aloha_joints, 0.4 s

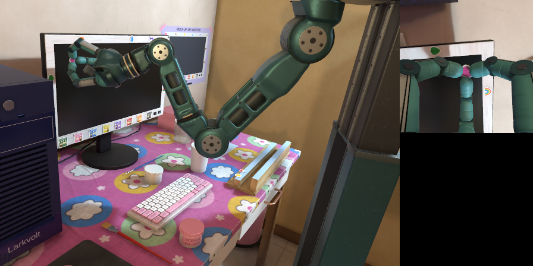R joints -9 28 124 8 -93 36, 657 66 402, 99 -12 3, -9 -55 83, 12, tips 0 -14 137, 12 7 137, -13 7 137. Torso joints 638. Base. Camera 188 798 548, 14 -92 -36, -98 -19 11
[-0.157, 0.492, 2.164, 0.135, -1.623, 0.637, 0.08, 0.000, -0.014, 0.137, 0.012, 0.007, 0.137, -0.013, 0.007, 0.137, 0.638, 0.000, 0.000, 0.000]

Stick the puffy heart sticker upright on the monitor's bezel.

[-0.224, 0.629, 1.986, 0.051, -1.389, 1.042, 0.00, 0.000, -0.013, 0.135, 0.010, 0.005, 0.136, -0.009, 0.005, 0.134, 0.638, 0.000, 0.000, 0.000]
